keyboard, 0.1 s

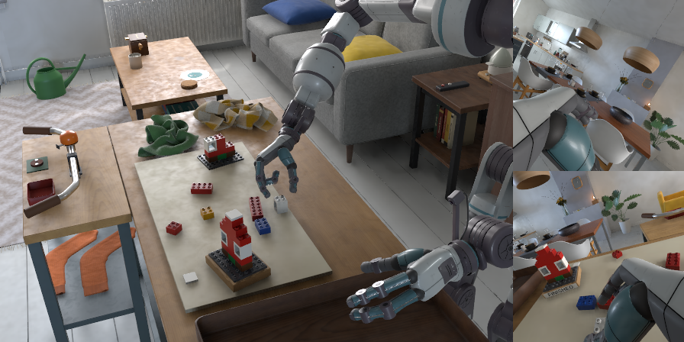R 25 949 1464, 20 62 -76, -97 3 -22, 35, tips 21 20 153, 21 96 155, 9 54 93. L 160 743 824, -90 39 19, 29 22 93, 119, tips 21 14 152, 30 -130 154, 6 -130 154. Base. Camera 1030, -2 52 86, 100 4 0

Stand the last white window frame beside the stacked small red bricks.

R> f7 x2 thumb 0 2 0 index 0 -2 0
